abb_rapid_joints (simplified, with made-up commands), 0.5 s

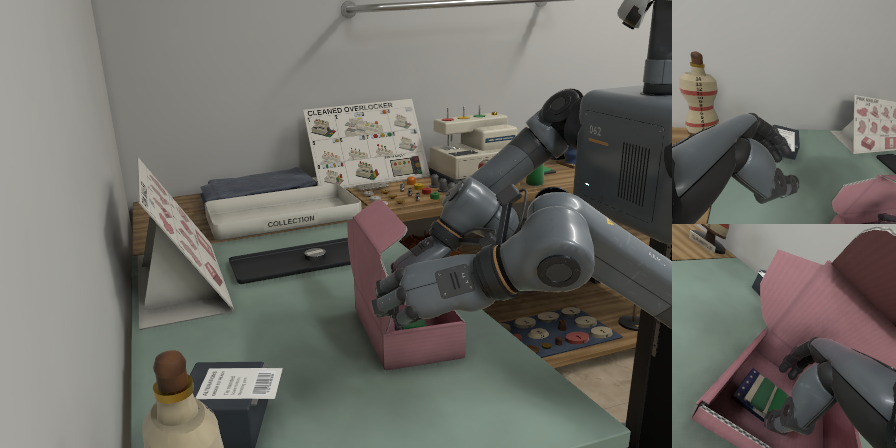R joints 44 23 -57 108 13 -97 74, 545 29 63, 3 -1 -100, 100 -6 3, 58, tips 16 9 123, 27 83 125, 6 83 125, -13 41 59. L joints 24 44 4 104 71 -67 42, 649 260 217, 11 -76 -64, -99 -10 -5, 30, tips 17 -24 124, 26 -70 125, 6 -70 125, -13 -40 66. Torso joints 548. Base. Camera 890 939 581, -21 -92 -33, -97 24 -5
T_ROB_R: MoveAbsJ [43.8,22.5,-57.4,108.3,12.6,-96.6,73.6], v10, fine, tool0;
T_ROB_R: g_MoveTo 57.9;
T_ROB_R: Set_thumb [16.3,8.7,123.5];
T_ROB_R: Set_index [26.9,83.2,124.7];
T_ROB_R: Set_middle [5.6,83.1,124.7];
T_ROB_R: Set_ring [-13.4,41.3,58.6];
T_ROB_L: MoveAbsJ [24.1,44.0,4.0,104.0,71.1,-67.2,41.5], v10, fine, tool0;
T_ROB_L: g_MoveTo 29.9;
T_ROB_L: Set_thumb [17.1,-23.5,123.7];
T_ROB_L: Set_index [25.6,-69.9,124.6];
T_ROB_L: Set_middle [5.6,-70.0,124.6];
T_ROB_L: Set_ring [-13.1,-40.1,66.3];
Set_torso [548.0];
Set_base [0.0,0.0,0.0];

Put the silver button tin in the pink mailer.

T_ROB_R: MoveAbsJ [43.2,27.8,-51.2,116.6,16.8,-101.3,69.9], v150, fine, tool0;
T_ROB_R: g_MoveTo 67.5;
T_ROB_R: Set_thumb [16.4,4.0,123.4];
T_ROB_R: Set_index [27.4,88.0,124.6];
T_ROB_R: Set_middle [5.6,88.2,124.6];
T_ROB_R: Set_ring [-13.3,40.0,65.9];
T_ROB_L: MoveAbsJ [24.2,44.0,3.9,104.2,71.0,-67.2,41.7], v10, fine, tool0;
T_ROB_L: g_MoveTo 30.2;
T_ROB_L: Set_thumb [17.1,-23.0,123.8];
T_ROB_L: Set_index [25.7,-69.7,124.8];
T_ROB_L: Set_middle [5.6,-69.8,124.6];
T_ROB_L: Set_ring [-13.4,-40.7,65.7];
